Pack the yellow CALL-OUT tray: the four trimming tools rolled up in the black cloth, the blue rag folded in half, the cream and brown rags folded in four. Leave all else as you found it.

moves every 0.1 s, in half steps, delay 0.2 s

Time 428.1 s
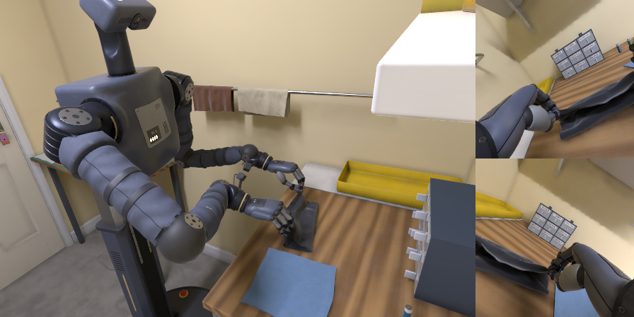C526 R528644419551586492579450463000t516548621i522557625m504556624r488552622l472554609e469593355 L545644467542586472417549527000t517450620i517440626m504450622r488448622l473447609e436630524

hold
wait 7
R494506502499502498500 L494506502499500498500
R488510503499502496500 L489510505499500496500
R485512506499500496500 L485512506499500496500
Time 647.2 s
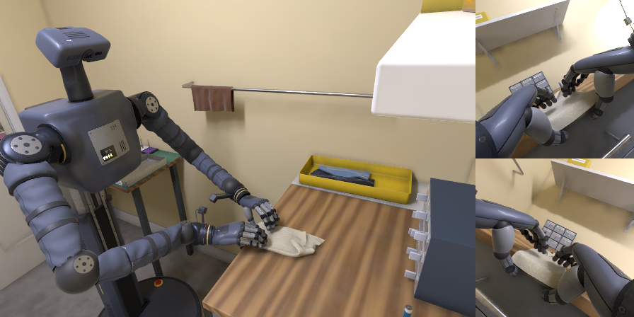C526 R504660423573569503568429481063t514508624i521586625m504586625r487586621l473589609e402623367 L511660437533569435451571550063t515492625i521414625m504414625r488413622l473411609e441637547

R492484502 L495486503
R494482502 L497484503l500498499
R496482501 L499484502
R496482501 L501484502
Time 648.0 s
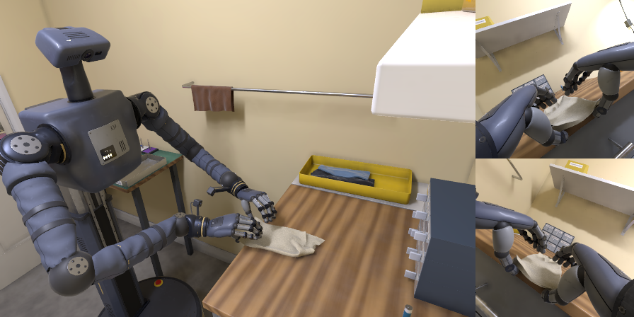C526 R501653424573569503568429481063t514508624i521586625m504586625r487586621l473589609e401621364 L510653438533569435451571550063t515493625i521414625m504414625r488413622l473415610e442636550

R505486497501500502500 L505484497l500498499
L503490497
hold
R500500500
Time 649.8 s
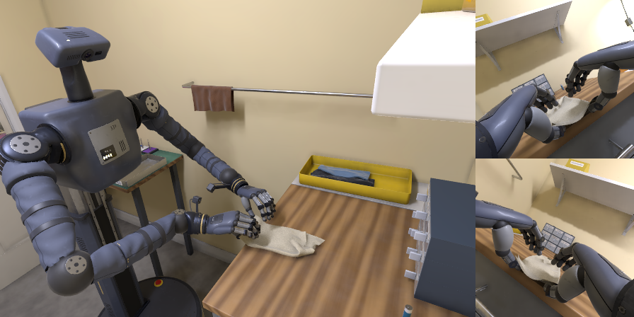C526 R501651424571570503569431481042t515519624i521575625m504577625r487575622l473577609e401619363 L510652439532571437449569551038t515477624i521426625m504423625r488426622l473424609e443634551

R496502501t500503500i500497500m500496500 L499502502t501489498i500505499m500501499l500504500
R496502501t500503500i500495500m499496500r500495500l500496500 L497502503501500502500t500497500i500504500m500505500r500504500l500505500
R496504501t500503500i500497500m499496500l499496500 L497504503m500504500
R496504501t500503500i500496500m500496500r500495500l499495500 L497504503t499501501i500502501m500504501r500504500l500504500
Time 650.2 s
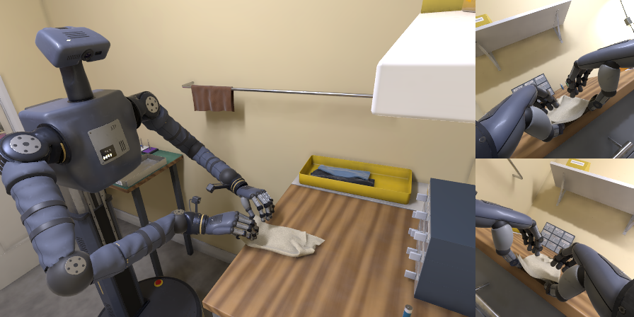C526 R500652424571571504570431481033t515522624i521570625m505572625r488571622l473573609e401620363 L509652439532571437449569552030t515473624i521431625m504426625r488431622l473428609e443634552

R496504501499500502500t500503500i500497500m500496500l500496500 L497504503i500503500m500505500
R496502501t500503500i500495500m500496500r500496500l500495500 L497502503502502499500t500497500i500505500m500505500r500504500l500504500
R496502501t500504500m500496500r500497500 L497502503t500497500m500505500
R496504501t500504500i500495500m500496500r500496500l500496500 L497502503t500496499m500501499r500504500l500504500
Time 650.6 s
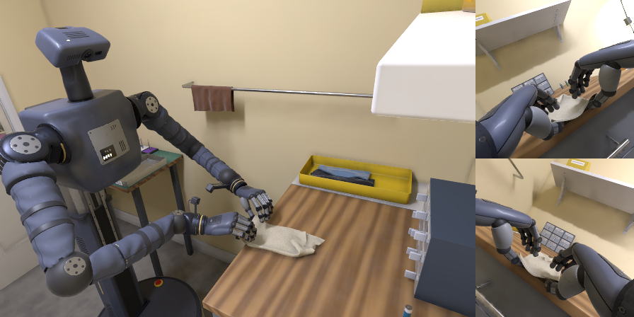C526 R499653424570571503570432481025t515526624i521565625m504567625r488565622l472568609e401620363 L509653440531571437449568552023t515471624i521434625m504432625r488435622l473433609e442634552

R496504501t500504500i500497500m500496500r500497500 L497504503t501488497i500506498m500503499r500504500l500504500
R496502501t500504500i500496500m500496500r500495500l500496500 Lt500497500i500505500m500505500r500505500l500505500
R496502501501500502500t499504500i500497500m500495500 L499504502501500502500m500503501
R496504501t499504500i500494500m500495500r500495500l500494500 L497504503t499501502i500502501m500504501r500505500l500505500
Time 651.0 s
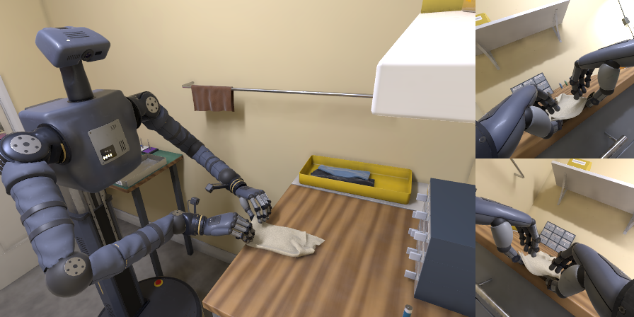C526 R498654424570572503571432481015t516530624i521560626m504562625r488561622l472563609e400620363 L508654441531572437449568553012t515466623i521439625m504437624r488439622l473437609e442634553

R496504501t500504500i500494500m500495500r500495500l500494500 L497504503t500498501i500504500m500505500r500505500l500505500
Rt500504500i500494499m500495500r500495500l500494500 L497502503t500496500i500505500m500505500r500505500l500505500
R498500501t500504500i500494499m500495500r500495500l500494500 Lt500495500i500505500m500506500r500506500l500505500
Rt500504500i500495499m500495500r500495500l500494500 Lt500495500i500505500m500505500r500505500l500505500
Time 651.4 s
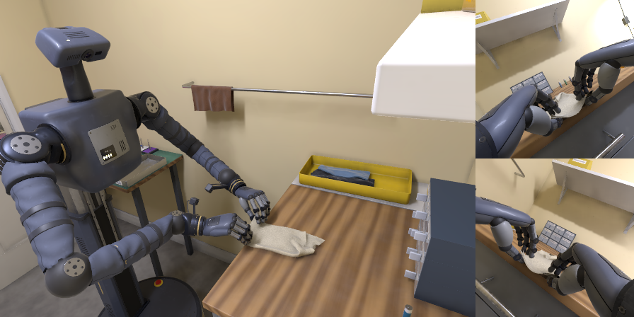C526 R497654424569572503571432481005t515535624i521554626m504556625r487555622l472557610e400621363 L507655441530572438449568553006t515464625i521444625m504442626r488445622l473443609e442634554

Rt500505500i500495499m500495500r500495500 Lt500495500i500506499m500506500r500505500l500505500
Rt500507500m500495500 Lt500493499i500506498m500506499
Rt500506498i499497499m500498499 Li500504499m500503499
Rt501518494i498490496m501494497 Lt501484494i499510496m500504497
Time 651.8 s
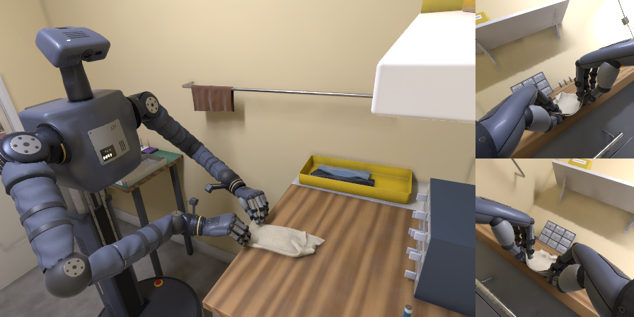C526 R497655425569572503571432481000t515537625i522550626m504550626r487549622l472549610e400621363 L507655442530572438449568553000t515461625i521448626m504448626r488452622l473450609e441634554

Rt503529488i498484493m501491495 Lt503474489i498516494m501506496
Rt504533485i498482492m501490495 Lt504468484i497520491m501508495
Lt503469485
Rt505533485 Lm501508496
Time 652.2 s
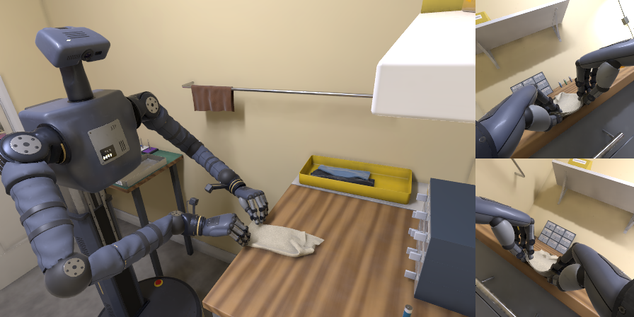C526 R497655425569572503571432481000t514538625i519550626m503549626r487547622l472549610e400621363 L507655442530572438449568553000t515460625i523448626m504450625r488453622l473451609e441634554

hold
hold
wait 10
R501486498501498502500e506486492 L499484498502500501500
R503470497501498504500e511478487 L501470498505500503500
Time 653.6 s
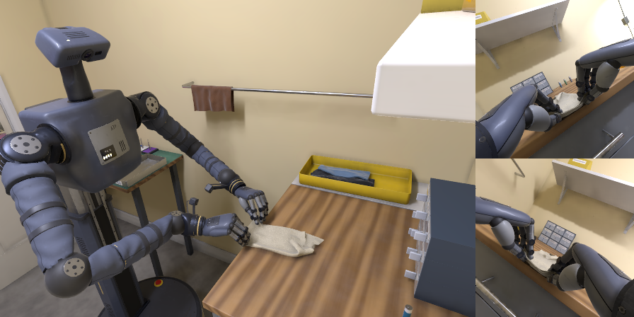C526 R497654425569572503571432481000t515538625i521550625m502547625r487547622l472549610e400621363 L507655442530572438449568553000t514458625i523448626m505450625r488453622l473451609e441634554

R505464497502500506500e511476487 L506464498505500503500
R507464496502500506500 L506464498505502503500
R507464496500498506500 L505464497505502503500
R507464496500498508500 L507466496505500505500
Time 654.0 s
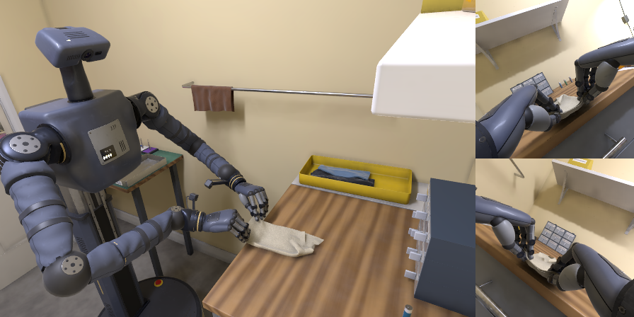C526 R498650424567574504573434481000t515538625i521550625m503547625r487547622l472549610e401617361 L508650441529574440448565555000t514458624i523448626m505450625r488453622l473451609e445631555

R509464494 L509464494505500505500
R509466494502498506500 L509464494505502505500
R509466496502498508500e516470490 L509466494505502503500
R509468496500500506500e516470492 L509468496505502503500
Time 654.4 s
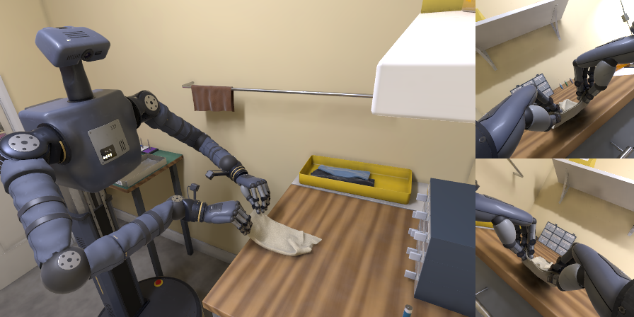C526 R499642423564577505576438482000t515538625i521550625m503547625r487547622l472549610e404612359 L509642440527577442446562557000t514458624i523448626m505450625r488453622l473451609e451626555

R505480497 L507480496
R502494499
hold
hold
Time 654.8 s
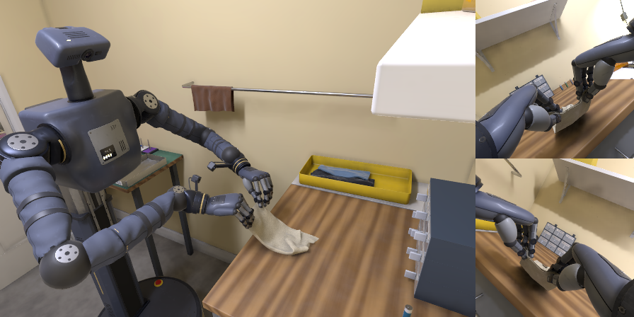C526 R501636422560579506579441482000t515538625i521550625m503547625r487547622l472549610e406607357 L511636439524580444446558560000t514458624i523448626m505450625r488453622l473451609e457621555

hold
R505486497501498504500 L505486497502500501500
R513472493502498506500 L511472493505500503500
R514466490502500506500 L513466493505500503500
R514468492502500506500 L514468492505502503500
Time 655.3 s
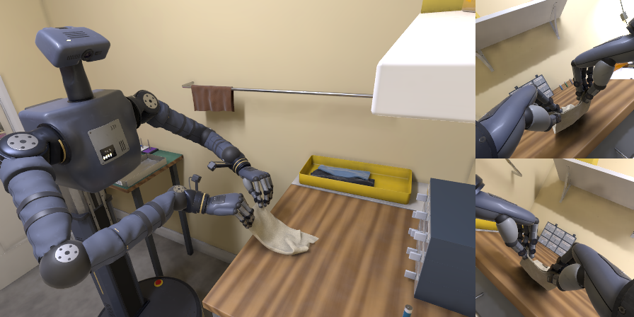C526 R502635422560580506580442482000t515538625i521550625m503547625r487547622l472549610e407606357 L511635439524580445445558560000t514458624i523448626m505450625r488453622l473451609e458620555

R514466492500498506500 L514468492505502503500
R514468492500498506500e513466493 L514466492505500503500
R514468490502500506500e513468495 L514468490505500503500
R514468490502500506500e511470495 L514468490505502503500
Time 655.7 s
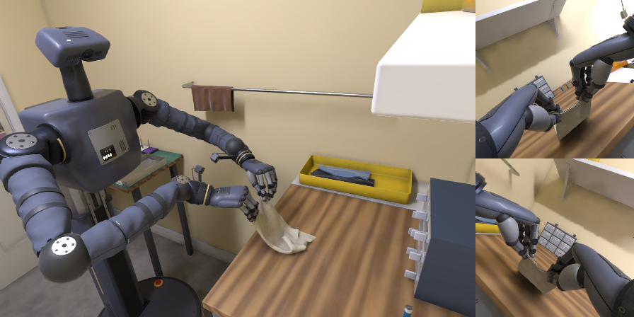C526 R505628420556583507582446482000t515538625i521550625m503547625r487547622l472549610e409601355 L514628437521582448444554563000t514458624i523448626m505450626r488453622l473451609e464615552

R514466492 L514468492505502503500
R514466492499498504500 L514466492505500503500
R514468492500498506500 L513468493505500503500
R514468492502500506500 L513468493505500503500
